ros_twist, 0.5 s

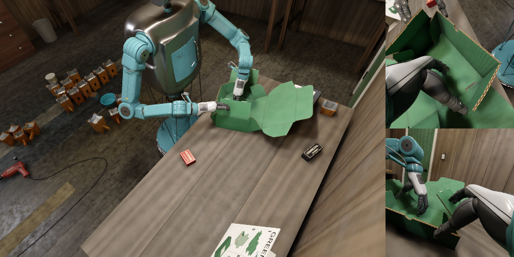R 422 -103 900, 19 66 -72, 84 27 47, 88, tips 15 -4 125, 21 97 126, 4 101 126. L 425 86 838, -16 32 -93, -32 88 36, 96, tips 15 13 123, 21 -106 124, 4 -106 125. Base. Camera 876 -799 1804, -43 45 -79, 79 60 -9

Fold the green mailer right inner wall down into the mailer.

right_twist: {linear: {x: 0.000, y: 0.000, z: 0.000}, angular: {x: 0.00, y: 0.00, z: 0.00}}
right_gripper: {position: 0.088}
right_thumb: {thumb_x: 0.000, thumb_y: 0.000, thumb_z: 0.000}
right_index: {index_x: 0.001, index_y: 0.002, index_z: -0.002}
right_middle: {middle_x: 0.000, middle_y: 0.000, middle_z: 0.000}
left_twist: {linear: {x: 0.000, y: 0.000, z: 0.000}, angular: {x: 0.00, y: 0.00, z: 0.00}}
left_gripper: {position: 0.096}
left_thumb: {thumb_x: 0.000, thumb_y: 0.000, thumb_z: 0.000}
left_index: {index_x: 0.000, index_y: 0.000, index_z: 0.000}
left_middle: {middle_x: -0.001, middle_y: -0.002, middle_z: -0.001}
cmd_vel: {linear: {x: 0.000, y: 0.000}, angular: {z: 0.000}}
